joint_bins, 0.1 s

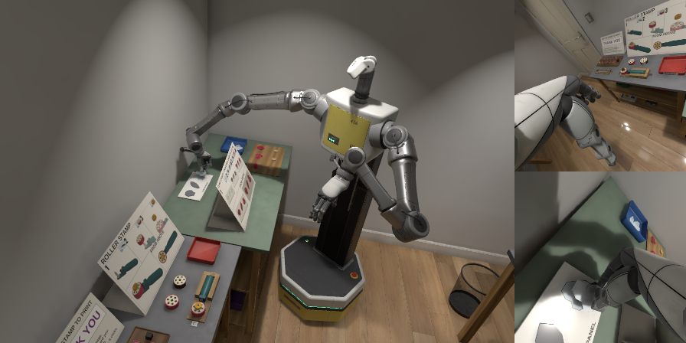R joints 46 71 -97 41 -67 72 -57, 434 -680 44, 10 28 -95, -87 -44 -22, 0, tips 18 42 122, 19 58 124, 7 47 78, -11 43 69. L joints 40 46 -28 144 43 -116 67, 525 204 395, 0 0 -100, -100 0 0, 104, tips 9 10 133, 25 -112 135, 6 -113 135, -11 -113 131. Torso joints 833. Base. Camera 1472 722 1273, -60 -56 -57, -72 69 8

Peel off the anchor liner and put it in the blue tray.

128 127 128 127 128 128 127 0 128 128 128 128 128 128 128 128 128 128 128 128 128 128 128 128 128 128 128 255 128 128 128 128 128 128 128 128 128 128 128 128 128 128 128 128
